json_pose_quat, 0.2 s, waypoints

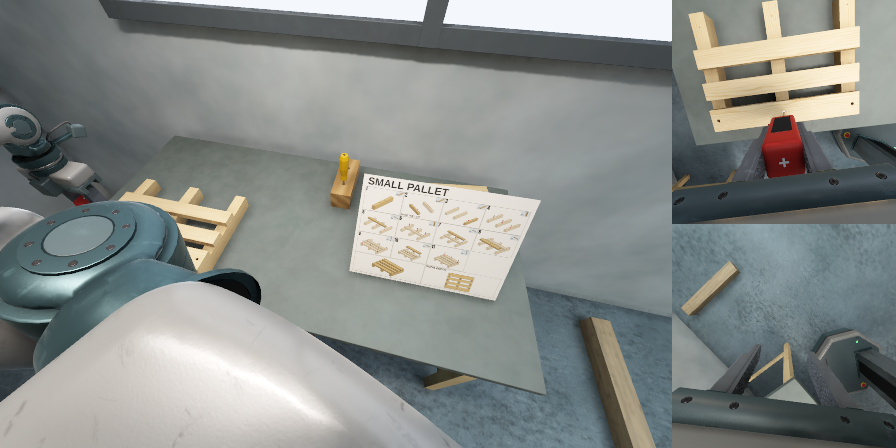R 423 -545 277, 0 0 -100, -91 40 0, 76. L 82 745 211, 0 1 -100, 42 -91 -1, 42. Base. Head 37 54. Camera 109 40 729, 47 36 -81, 61 -80 0
{"right": {"position": [0.423, -0.545, 0.277], "rotation": [0.002, -0.545, 0.838, 0.000], "gripper": 0.076}, "left": {"position": [0.082, 0.745, 0.211], "rotation": [0.004, -0.977, -0.213, 0.001], "gripper": 0.042}, "base": [0.000, 0.000, 0.000], "head": [0.650, 0.939]}

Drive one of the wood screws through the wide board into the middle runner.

{"right": {"position": [0.423, -0.543, 0.278], "rotation": [0.001, -0.545, 0.838, -0.001]}, "left": {"position": [0.088, 0.741, 0.223], "rotation": [0.000, -0.980, -0.201, 0.000], "gripper": 0.032}}
